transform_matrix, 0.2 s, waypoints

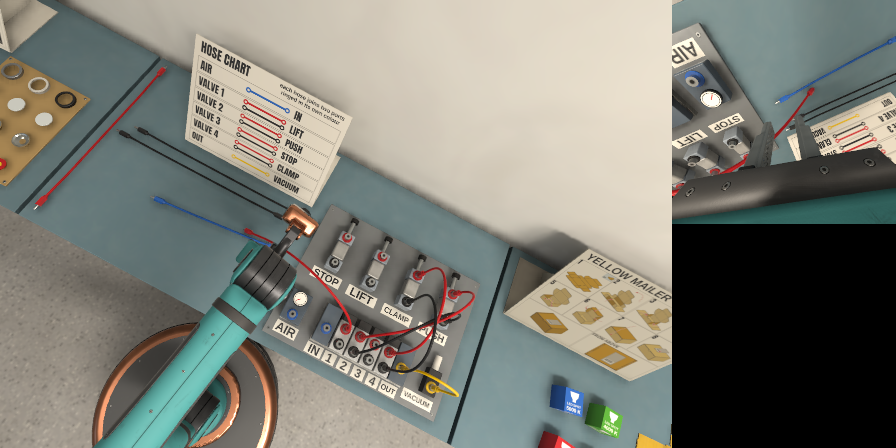R 473 105 175, 24 24 -94, -19 96 20, 30. Base. Camera 369 -26 961, 33 9 -94, 68 -72 17
matrix: -0.953 -0.189 0.235 0.473 -0.130 0.961 0.242 0.105 -0.272 0.200 -0.941 0.175; gripper: 0.030
base: 0.000 0.000 0.000

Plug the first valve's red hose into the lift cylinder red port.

matrix: -0.156 -0.988 -0.012 0.487 -0.964 0.149 0.219 0.221 -0.215 0.046 -0.976 0.108; gripper: 0.032
base: 0.001 -0.001 0.000
